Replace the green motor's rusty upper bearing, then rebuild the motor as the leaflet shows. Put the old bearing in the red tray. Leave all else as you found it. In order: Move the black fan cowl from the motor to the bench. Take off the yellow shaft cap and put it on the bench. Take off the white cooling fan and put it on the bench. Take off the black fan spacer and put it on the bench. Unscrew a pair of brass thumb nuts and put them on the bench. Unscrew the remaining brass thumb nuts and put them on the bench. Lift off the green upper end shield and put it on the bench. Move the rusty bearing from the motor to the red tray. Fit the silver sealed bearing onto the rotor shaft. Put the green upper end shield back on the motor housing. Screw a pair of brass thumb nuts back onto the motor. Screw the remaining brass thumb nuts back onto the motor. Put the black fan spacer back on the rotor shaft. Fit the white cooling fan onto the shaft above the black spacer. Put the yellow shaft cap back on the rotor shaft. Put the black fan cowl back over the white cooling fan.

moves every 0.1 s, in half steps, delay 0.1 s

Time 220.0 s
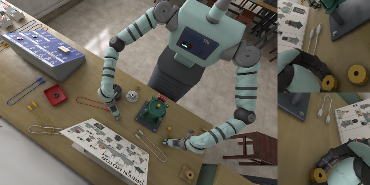C563 R493716313500600500551500414024t513521604i520557606m506557606e488646400 L578716271500600500600500492024t513480604i521443605m505443605e660646300

Rt500501499i500498499m500499499 Lt500500499m500501500
Rt501505499i499496499m500498499 Lt500495499i500503499m500502499
Rt501508498i499495498m499497498
Ri499496499 Lt500494499i500503499m500502499
Ri500495499m500496499 Lt501494499
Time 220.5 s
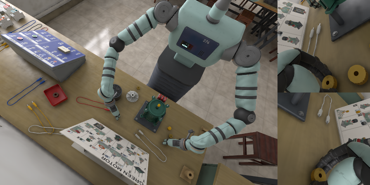C563 R492716313500600500551500414019t513522604i520554605m505555605e488646400 L578716271500600500600500492020t512478604i520446605m505445605e660646300

R501494502 Li499503500m500503500
R501484502500498500500m500497499 L502488503
R501470502500494500500i499496499e489482497 L502480503500498500500t501494499i499504499m500503499
R502458503500482500500 L499472503500494500500i500505499m500504499
R502448503500470500500 L501464502500490500500t501493499e511474487
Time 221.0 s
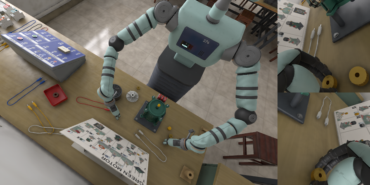C563 R493713313500600500552500415018t513522604i520553605m505554605e487644400 L578714271500600500600500493020t513477604i520446606m506446606e661645300

R504444500500464500500 L500454504500484500500
R505444501500462500500 L500448504500480500500t501491498
R507444500500462500500 L500440507500478500500t501492498m499503498
R508444502500464500500 L499434510500476500500t500494498i499503499
R511444503502464499500 L498434515500474500500t500495499m500502499
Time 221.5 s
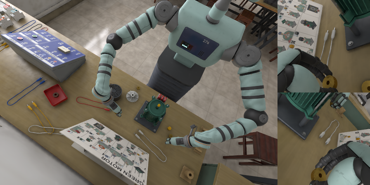C563 R494699313499600499577500437018t513522604i520553605m505554605e485638396 L578701272500600500600500509019t513477605i521446606m505446606e666636296

R513446502502464499500 L497436518500474500500t501493498i499504499
R516446500500464500500 L496436521501474502500t501492498m500503499
R521448499500464500500 L495436526501474502500t501491498i499505499m500504499
R523450500502464499500t499507499 L494440532502474499500
R526450501502464499500 L494444536502474499500
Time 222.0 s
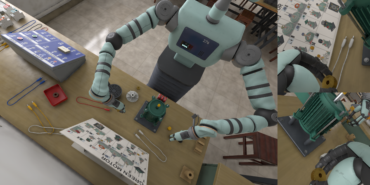C563 R497684313500600499594500467018t513522604i520553605m505554605e485631389 L577684277500600499594501534019t513477604i520446606m505446605e671628295

R531452500500462500500 L491446543500474500500
R533456501500462500500 L490452548500474500500
R535460500500464500500 L490458553500474500500
R539464500500464500500 L490464557502474499500
R544466499503464501500 L489470558502476499500
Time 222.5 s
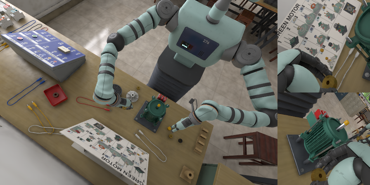C563 R506672312500600499600500503018t511522604i520553605m505554605e488625381 L574671288500600499583500556019t513477604i520446606m505446605e668624293

R548470499503464501500 L486476562500476500500
R550476498500464500500t501508498m500498500 L487482564500474500500
R551482499500464500500 L487484564500474500500
R551486499500464500500 L486490562502476499500
R553488498500464500500 L488494557502478499500
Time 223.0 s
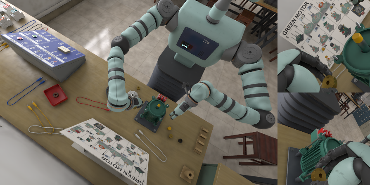C563 R519666311500600500593500537018t512523604i520553605m505555605e495621372 L571665305500600499567501575019t513477604i520446606m505446605e654623290

R553492498500464500500 L490494548500480500500
R551494499500466500500 L492496540500484500500
R547496500500470500500 L496498533500488500500
R538496501500476500500 L498496524500490500500
R520498502500486500500 L499496514
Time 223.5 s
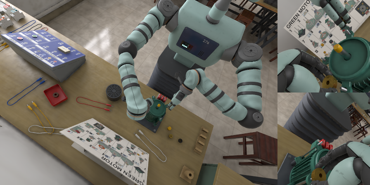C563 R533665310500600500575500566018t512523604i520554605m505555606e504619364 L568665317500600500553501585019t513477604i520446606m505446605e639622290

hold
R501496502
hold
Rt502507498m500496498
hold
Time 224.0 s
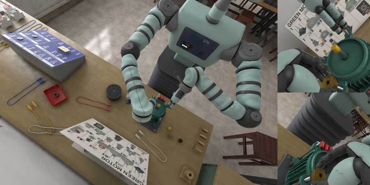C563 R535665310500600500571500570018t512523604i520554605m505555606e506619362 L568664319500600500551500586019t513477604i520446606m505446605e636621290

hold
R502496503 L500498504
hold
Ri499495499m500498500
hold
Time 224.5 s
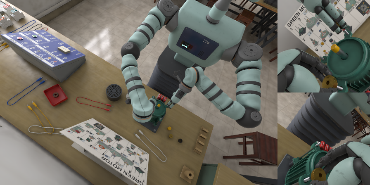C563 R535664310500600500571500570018t513523604i520554605m505554605e506619362 L568665319500600500551500586019t513477604i520446606m505446605e636621290

hold
R500506504 L501506502
R500516504 L503512501
R499514503 L504512502
R501508502 L502508503
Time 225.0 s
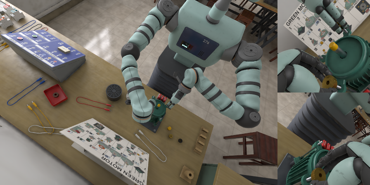C563 R535667310500600500571500570018t513523604i520554606m505555606e507620362 L568667319500600500551500586019t513477604i520446606m505446605e637622291

R502506503 L499506503
R500506504 L499506503
R499508503 L501508502
R501506502 L501506502
R501504502 L501504502
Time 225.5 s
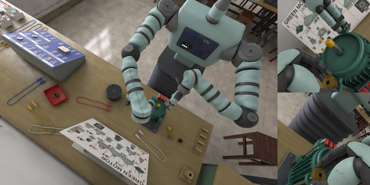C563 R535670310500600500571500570018t513523604i520554606m505555606e507622362 L568670319500600500551500586019t513477604i520446606m505446605e637625291

R501504502 L502504503
Rt499506499m500497499
Rt499505499i499495498m500498499
Rt499506499
Rm500497499
Rt499509498i499494498m500496499 Lt501490498i499507498m500505498
Rt500515495i499491497m500493497 Lt502484496i499510497m499508497
R503496501500506500500t500517495i498489497m500492497 L500498504500506500500t502482494i498511496m499509496
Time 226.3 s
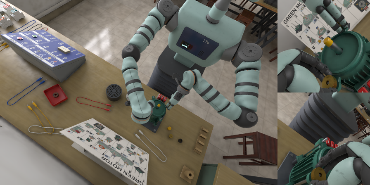C563 R535671310500600500571500570018t513523604i520554605m505554605e508623362 L568671319500600500551500586018t513477604i520446606m505446605e638626291

R504496502500544500500t500518494i498488497m500492497e470506523 L500498504502544499500
R504496502500588500500 L502498503502586499500t502484495i498510497m500508497
R504496502499606498500 L502498503500606500500
R501496502497608499500 L502498503500610500500t502483495
R501496502497608499500 L504498502501610502500
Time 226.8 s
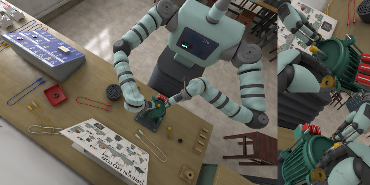C563 R535671310499600500599501512017t512523604i520553606m506553605e496626372 L568671319502600500593498538017t512476604i520447606m505446605e652627291

R501498502499608498500 L504500502502610503500
R500498500499608498500t502517495i498491497 L501498502502608503500t503485495
R501496502499608498500 L501498502503608501500t503486496
R501496502499606498500t503516495m499494498 L501498502503608501500t503487496i498509497m500508497
R501498502499606498500t503515496i499492497e497502507 L501498502503608501500
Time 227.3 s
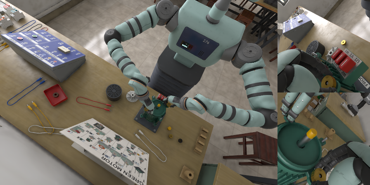C563 R535671310499600501560501420017t510523604i520552606m506554605e483627390 L568671319501600499579499439017t512476604i520447606m505446605e657619290

R501498502498608501500t504514496 L501498502500608500500m500507497
R501496502498602501500 L501496502500600500500t502485496
R501496502498562501500t504515495 L501496502500562500500t502482495i499510497m500507497
R503496501499520503500t504517495i498491497m500492497 L501496502500522500500t501481494i499510496
Rt503518494i498490497
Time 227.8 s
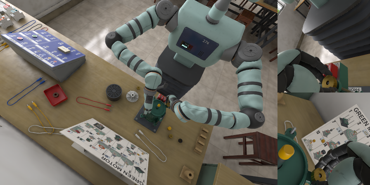C563 R535671310501600499486500401017t512523604i521552605m505554605e485628387 L568671319500600501511501401017t514477604i521447606m505447605e640621290

Lt500483495
R501496502500500500500t503514496i498493498m500494498 Lt500487497i498507498m500505498
R501496502500502500500t501505499i499498499m500498499 Lt500496499i499502499m500502499
R501494502501494502500t500499500i500501500m500501500 L502496503498494501500t501500500i500499500m500499500
R502496503503454501500t500499500i500501500m500501500 L501496502497456499500t500501500i500499500m500499500
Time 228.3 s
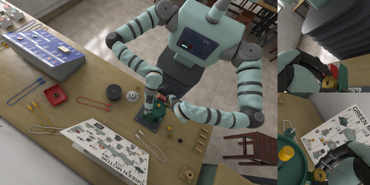C563 R535671310500600500485500401018t511522604i520553605m506554606e486628387 L568671319500600500512500401019t513478605i521447605m505447605e639620290

R502496503502414499500t500498500i500501500m500502500 L501496502499412498500t500501500i500498500m500498500
R502496503500396500500t500498500i500502500m500502500 L503496501500394500500t500502500i500498500m500498500
R501496502499392498500t500497500i500502500m500502500 L503498501501392502500t501502500i500498500m500497500
R500496500499392498500t500499500 L503498501499392503500t501501500
R499496498499392498500i500502500m500501500 L504498502498392501500i500498500e535496504
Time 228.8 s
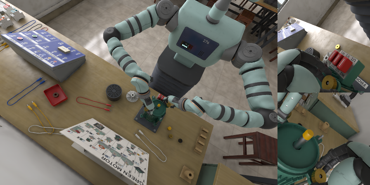C563 R535671311499600501565501424024t511519604i520556606m505558606e482625390 L568671319502600499583498444025t513481605i521444605m505443605e654618289

R500498500501392497500t501501500i500502500 L502496503501392502500i500498500
R501498502502390499500 L499496503499392503500
R501496502500390500500 L499498503499390503500
R501496502500390500500 L498496501498390504500
R503498501500390500500 L498494501497390502500
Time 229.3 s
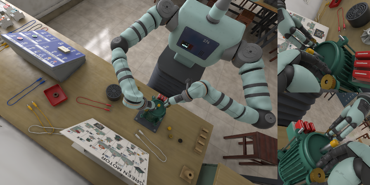C563 R535670310500600500598500518025t512520604i520558606m505558606e493625376 L568671319501600502590498543027t514481605i521442605m505442605e655622290

R501498502501398502500 L499494503497398499500
R501496502501438502500 L499496503496438500500
R502496503501478502500 L498496504496480500500t499499500
L499496503
Li499500500m501500500
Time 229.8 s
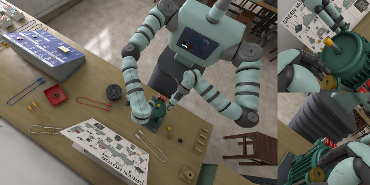C563 R535670310501600500571499570025t512520604i520558606m505558606e507621362 L568670319499600500551500586026t513480605i521442605m505442605e637624291

Rt501502500i500496499m500496499 Lt499496500i499503500m501502500
R499498503t501505500i500495499m500495499 L501498502499498498500t500494500i499505500m501505500
Ri500496500 Li500505500
R499496503498498501500i499499500m500499500 Lt500494498i500502499m500502499
R499496503498506501500t501510498i499496499m500497499 L499496503500508500500t501487496i499504498m499504498
